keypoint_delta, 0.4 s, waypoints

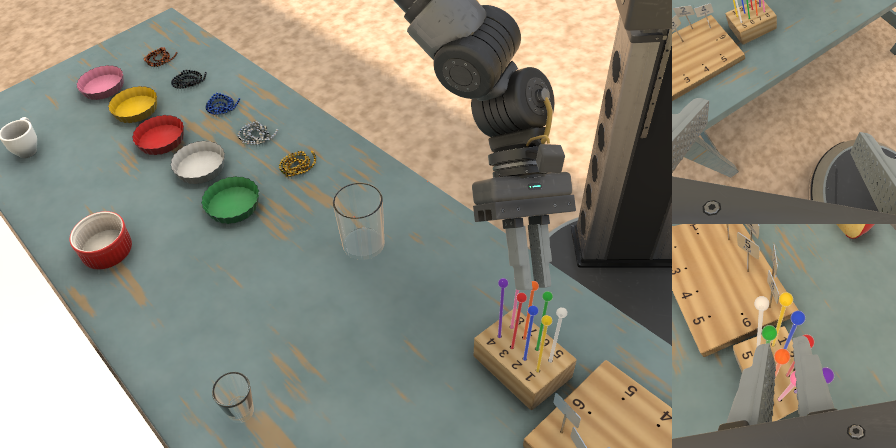R 154 672 508, 3 67 -75, -90 -31 -31, 16. L 532 547 574, -74 68 0, 12 14 98, 110. Camera 834, -9 73 68, 99 12 0

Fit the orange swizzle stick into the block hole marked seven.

R505453538538513513462487487 L500500500
